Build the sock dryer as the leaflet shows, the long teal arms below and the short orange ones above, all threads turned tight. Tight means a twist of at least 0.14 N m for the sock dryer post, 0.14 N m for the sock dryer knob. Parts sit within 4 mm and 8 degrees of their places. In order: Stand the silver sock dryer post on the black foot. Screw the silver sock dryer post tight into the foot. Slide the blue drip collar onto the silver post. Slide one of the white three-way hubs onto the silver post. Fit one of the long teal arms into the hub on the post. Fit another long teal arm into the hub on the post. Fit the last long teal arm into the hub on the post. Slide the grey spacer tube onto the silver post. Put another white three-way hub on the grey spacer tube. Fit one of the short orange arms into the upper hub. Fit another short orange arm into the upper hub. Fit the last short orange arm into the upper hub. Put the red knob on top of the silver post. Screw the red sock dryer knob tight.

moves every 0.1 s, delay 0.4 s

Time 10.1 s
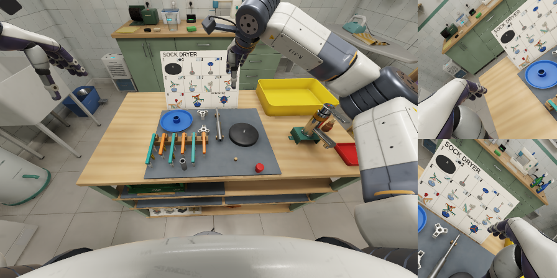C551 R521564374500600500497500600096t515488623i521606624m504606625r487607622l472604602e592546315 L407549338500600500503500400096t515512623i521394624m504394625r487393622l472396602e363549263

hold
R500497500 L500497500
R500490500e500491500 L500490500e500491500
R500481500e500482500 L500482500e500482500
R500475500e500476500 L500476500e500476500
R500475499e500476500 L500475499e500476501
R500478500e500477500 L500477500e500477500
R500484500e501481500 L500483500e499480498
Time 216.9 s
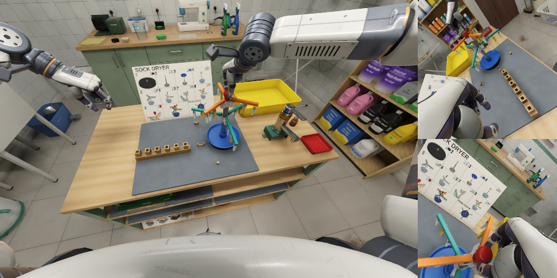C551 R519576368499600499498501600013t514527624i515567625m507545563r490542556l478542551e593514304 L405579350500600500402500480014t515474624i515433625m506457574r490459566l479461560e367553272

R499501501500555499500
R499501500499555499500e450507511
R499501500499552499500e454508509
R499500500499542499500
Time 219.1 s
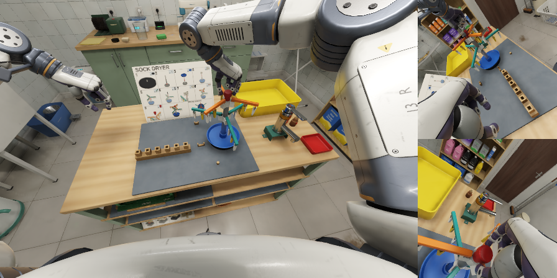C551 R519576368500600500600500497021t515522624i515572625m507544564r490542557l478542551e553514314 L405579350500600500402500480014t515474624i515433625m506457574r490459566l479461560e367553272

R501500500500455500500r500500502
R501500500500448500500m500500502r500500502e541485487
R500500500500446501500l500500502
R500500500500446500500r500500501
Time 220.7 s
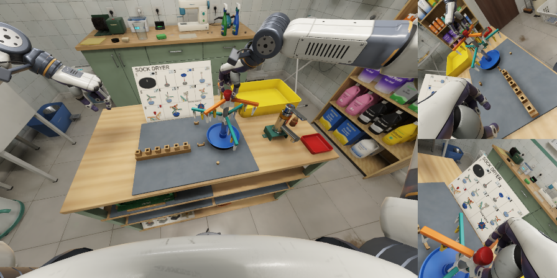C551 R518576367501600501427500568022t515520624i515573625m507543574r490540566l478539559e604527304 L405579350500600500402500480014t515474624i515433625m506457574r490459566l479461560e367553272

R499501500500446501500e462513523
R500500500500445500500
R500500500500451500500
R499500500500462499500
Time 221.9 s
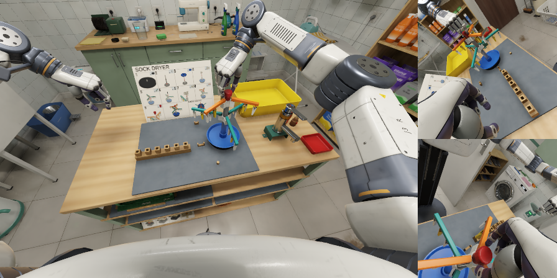C551 R519576368499600500424500435022t515520624i515573625m507543574r490540566l478539559e577542320 L405579350500600500402500480014t515474624i515433625m506457574r490459566l479461560e367553272

Rt500499500i500495500
Ri500495500
Rt500501500i500499500
Rt501508499i501493498m500500499r500500499
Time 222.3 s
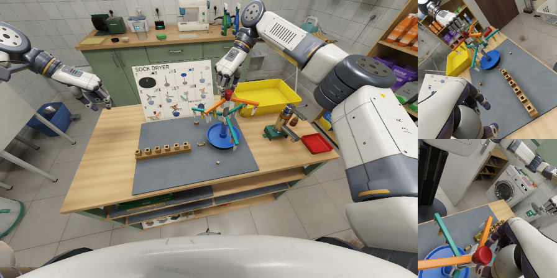C551 R519576368500600500424500435017t515524624i515569625m507543574r490540566l478539559e577542320 L405579350500600500402500480014t515474624i515433625m506457574r490459566l479461560e367553272

R501500500t501513497i502489496m500500497r500500497l501500497
R501500500500502500500t501508498i501493498
R501500500500512500500m500500497r500500497e515499496
R500500500500524500500m500500497r500500497l501501498
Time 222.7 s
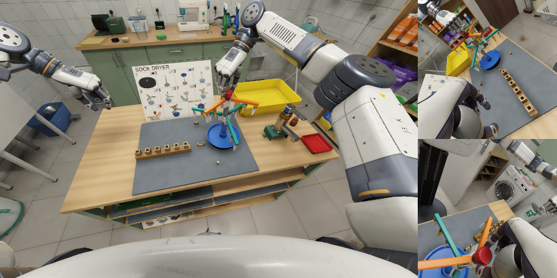C551 R519576368500600500424500435016t515524624i515566625m507543574r490540566l478539559e577542320 L405579350500600500402500480014t515474624i515433625m506457574r490459566l479461560e367553272

R501499500500538500500t501508498i501492498m500500497l501501498e541497485
R501500500500548500500t502510498i502490498m500500497r500500497l500500498
R501500500500554501500t502512498i502489497m500500497l500500498e547489476
R500499499501554501500t503513497i502487496m500500497r500501497l500500498
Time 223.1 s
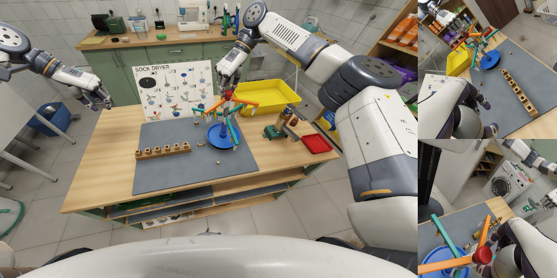C551 R519576368500600500414500449014t514525624i515566625m507543570r490540562l479539556e582542318 L405579350500600500402500480014t515474624i515433625m506457574r490459566l479461560e367553272

R500499499501552501500t503515497i502485496m500500497l500501498
R500500499500548501500t503515496i502484495r500501498e518471481
R500500499500546501500m500501498r500501498l500501499
R500500499500546500500l500501499
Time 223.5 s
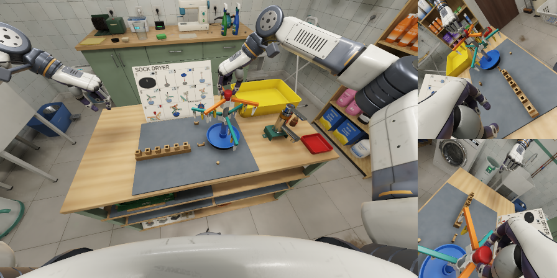C551 R519576368501600500401501517014t514526624i516566625m507543566r490540559l479540553e599537310 L405579350500600500402500480014t515474624i515433625m506457574r490459566l479461560e367553272

R499500499501546500500
R499500499501547500500t504515496m500501499r499501499e481468499
R499500499500549500500
R499500499500551499500
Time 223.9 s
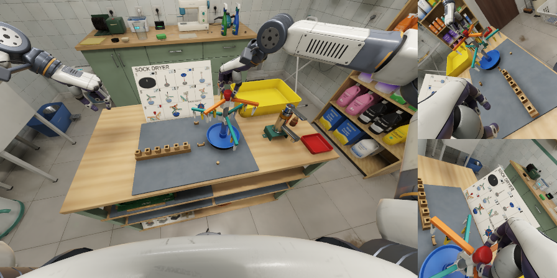C551 R519576368500600499433500574014t514526624i516566625m507544563r490542557l478541551e604526303 L405579350500600500402500480014t515474624i515433625m506457574r490459566l479461560e367553272

R499500500500553499500e456477510
R499500500500555499500
R499500500500555499500
R498500500500555499500e446494513
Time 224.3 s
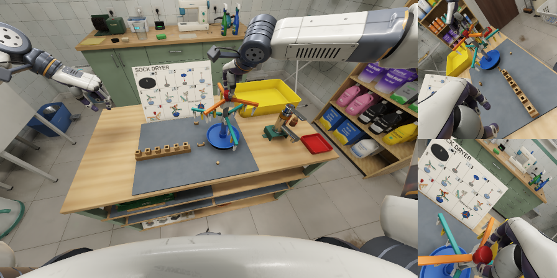C551 R519576368499600500495500600014t514526624i516566625m507545563r490542556l478541551e594515305 L405579350500600500402500480014t515474624i515433625m506457574r490459566l479461560e367553272

R498500500500555499500
R498500500499555499500e448504511
R498500500499554499500e452507509
R498500500499545499500
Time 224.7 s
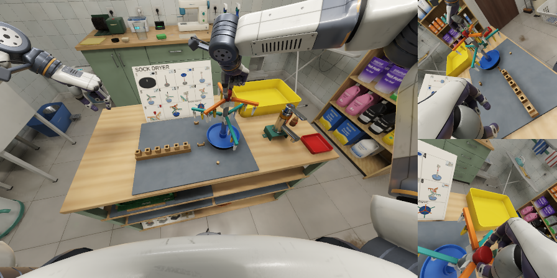C551 R519576368499600500566501575014t514526624i516566625m507545563r490542556l478541551e575510310 L405579350500600500402500480014t515474624i515433625m506457574r490459566l479461560e367553272

R498500500500533499500t505515496r500501500
R499500500500518500500
Ri502485495
hold
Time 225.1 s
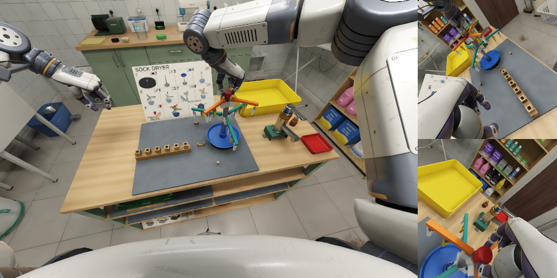C551 R519576368500600500599500513014t514526624i516566625m507545563r490542556l478541551e557513313 L405579350500600500402500480014t515474624i515433625m506457574r490459566l479461560e367553272

hold
Rt502508498i501492498
Rt499500500i500499500
Rt500498500i500502500
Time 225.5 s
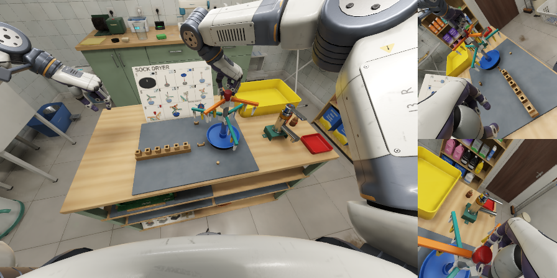C551 R519576367500600500600501497014t515526624i515566625m507545563r490543556l478541551e554515315 L405579350500600500402500480014t515474624i515433625m506457574r490459566l479461560e367553272

Rt500496500i500504500
Rt500496500
Rt500497500
Ri500501500m500499503r500499502l500499501
Rt500499500i500501500m500499506r500500504l501497503
R500500500500495500500i500502500r500499504l501498505
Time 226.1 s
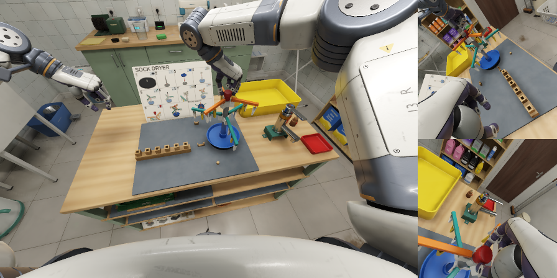C551 R519576368500600500600500497019t515523624i515570625m507545563r490543556l478541551e554515314 L405579350500600500402500480014t515474624i515433625m506457574r490459566l479461560e367553272

R500500500500484500500m499500506r500497504
R500500500500470500500m499500506r500498504e518487493
R501499500500457500500r500499504l500500502
R501499500500449500500m500500502
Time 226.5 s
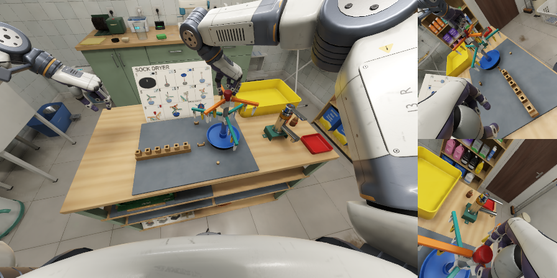C551 R519576367500600500600500498021t515521624i515572625m507544567r490543559l478539553e554514314 L405579350500600500402500480014t515474624i515433625m506457574r490459566l479461560e367553272

R501499500500447500500m500500501r500500502l500500502e545491488
R500500500501446500500r500500502
R500500500500445500500m500500501l501500502e551502487
R500500500500446501500
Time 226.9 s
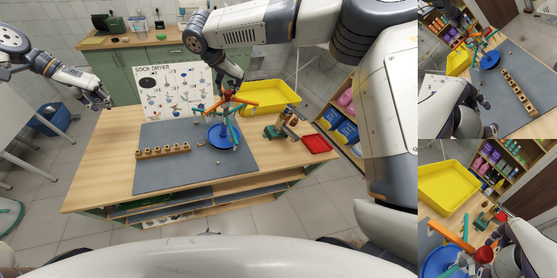C551 R519576368500600500590500544022t514521624i515574625m506544573r490540564l478539557e566509311 L405579350500600500402500480014t515474624i515433625m506457574r490459566l479461560e367553272

R500500500500446501500e550516488
R501500500500447501500
R501500500500449501500
R501500501500453501500e528526495
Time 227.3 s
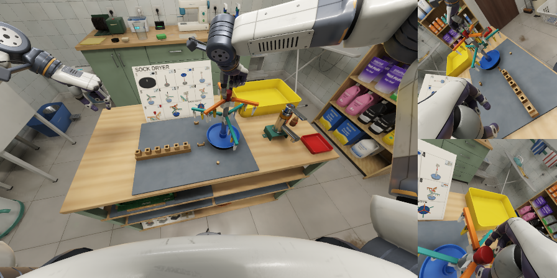C551 R519576368501600500534500594022t514521624i515574625m506544574r490540566l479539559e585510306 L405579350500600500402500480014t515474624i515433625m506457574r490459566l479461560e367553272

R500501501500455501500
R499500501500456501500e513535506
R500500501500455501500e506544512
R502501501500454500500
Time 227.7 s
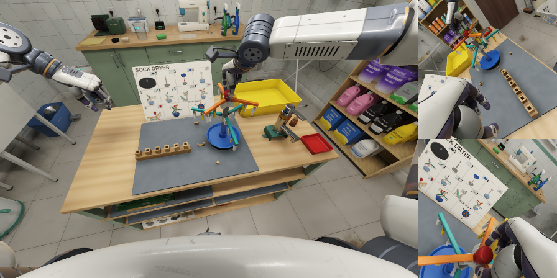C551 R519576367501600500461500592022t514521624i515574625m506544574r490540566l479539560e600520303 L405579350500600500402500480014t515474624i515433625m506457574r490459566l479461560e367553272

R501502501500452500500
R499500501500448500500
R499500500499446500500
R499501500500445500500e454508524
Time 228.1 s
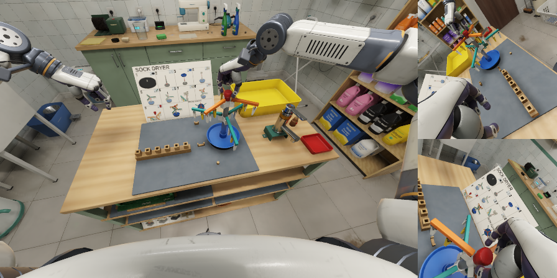C551 R519576368500600500414500551022t514521624i515574625m506544574r490540566l479539560e603534306 L405579350500600500402500480014t515474624i515433625m506457574r490459566l479461560e367553272

R499501500500450500500
R500500500500460499500
R500500499500473499500
R500500500500487499500
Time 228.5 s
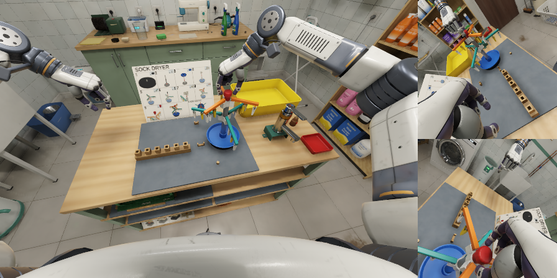C551 R519576368500600500402500481022t514521624i515574625m506544574r490540566l479539560e590542315 L405579350500600500402500480014t515474624i515433625m506457574r490459566l479461560e367553272

hold
hold
hold
Rt501504500i500496500
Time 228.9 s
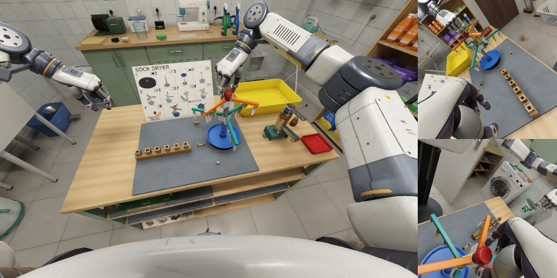C551 R519576367499600500423499436022t514521624i515574625m506544574r490540566l479539560e577542320 L405579350500600500402500480014t515474624i515433625m506457574r490459566l479461560e367553272

hold
hold
Rt500503500i500496500
Rt500498500
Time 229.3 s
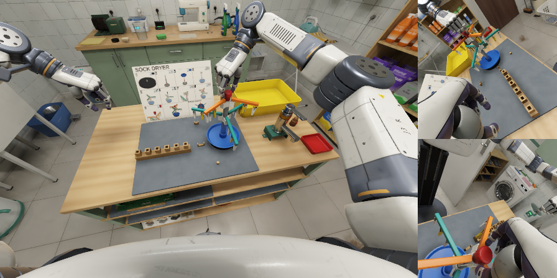C551 R519576368500600500424500435021t515522624i515573625m506544574r490540566l479539560e577542320 L405579350500600500402500480014t515474624i515433625m506457574r490459566l479461560e367553272

Ri500496500
Rt500499500i499500500
Rt500507499i500495499m500500499r500500499l500500499
Rt501514497i501489497m500500497r500500497l500500497
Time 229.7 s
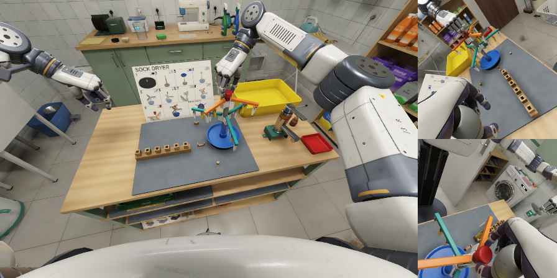C551 R519576368500600500424500435016t515524624i515569625m506544574r490540566l479539560e577542320 L405579350500600500402500480014t515474624i515433625m506457574r490459566l479461560e367553272

Rt501518496i502484495
R500500500500501500500t501516496m500500497r500500497l501501497
R500500500500510500500m500500497r500500497l501501497
R500500500500521500500m500500497e524498493
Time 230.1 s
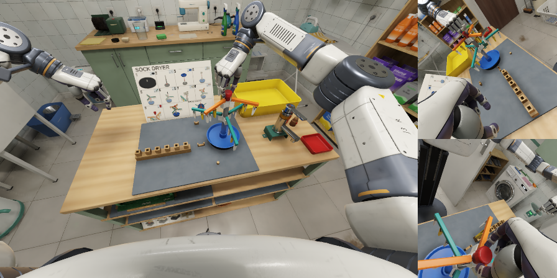C551 R519576368500600500424500435014t515526624i515567625m506544573r490540565l479539558e577542320 L405579350500600500402500480014t515474624i515433625m506457574r490459566l479461560e367553272

R501500500500536500500t502516496m500500497r500500497l500500498
R501500500500547500500m500500497r500500497l500500498
R501500500500554501500e549491476
R500500499500555501500m500500497r500501497l500501498
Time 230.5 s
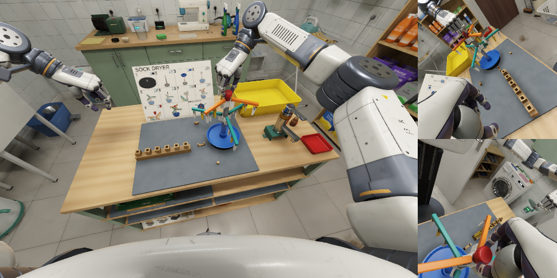C551 R519576368500600500415500447013t514526624i515566625m506544569r490540561l479540555e581542318 L405579350500600500402500480014t515474624i515433625m506457574r490459566l479461560e367553272

R500500499501552501500
R499500500501548501500e519473481
R499500500500546501500m500501498r500501499l500501499
R500500499500545500500
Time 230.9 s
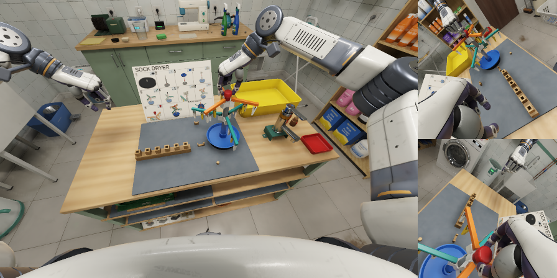C551 R519576368501600500401501515013t514527624i515566625m506544566r490540558l479540552e599538310 L405579350500600500402500480014t515474624i515433625m506457574r490459566l479461560e367553272

R499500499500545500500e492467493
R499500500501546500500t504515496r499501499
R499500500501547500500
R499500500500550499500
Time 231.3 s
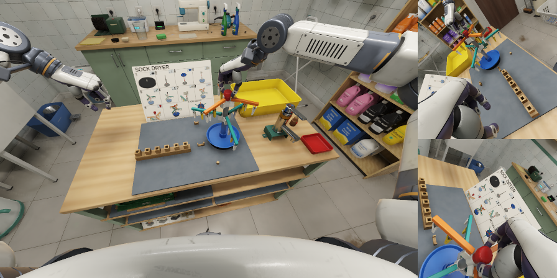C551 R519576368500600499431500572014t513527624i515567625m506545563r490542557l478542551e604527304 L405579350500600500402500480014t515474624i515433625m506457574r490459566l479461560e367553272

R499500500500553499500e457476511
R499500500500555499500
R499500500500555499500e448486513
R499500500500556499500
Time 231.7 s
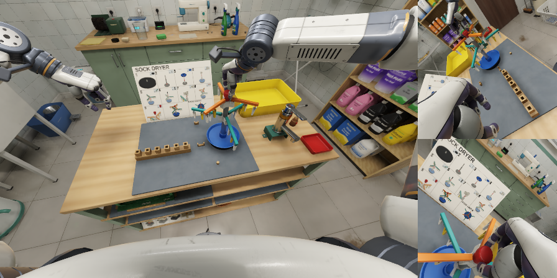C551 R519576368499600500491500600014t514527624i515567625m506545563r490542556l478542551e595516305 L405579350500600500402500480014t515474624i515433625m506457574r490459566l479461560e367553272

R499500500500556499500
R499500500499555499500e448503511
R499500500499555499500e449505509
R498500500499547499500
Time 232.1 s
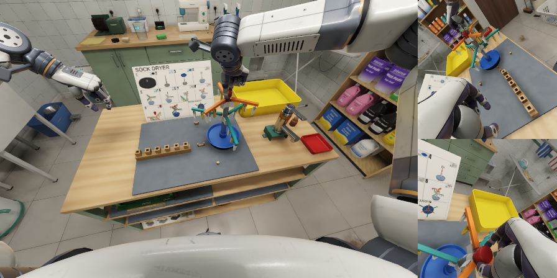C551 R519576368499600500563501578014t514527624i515567625m506545563r490542556l478542551e576511310 L405579350500600500402500480014t515474624i515433625m506457574r490459566l479461560e367553272

R499500500499535499500
R499500500499520500500
R499500500500509500500
hold
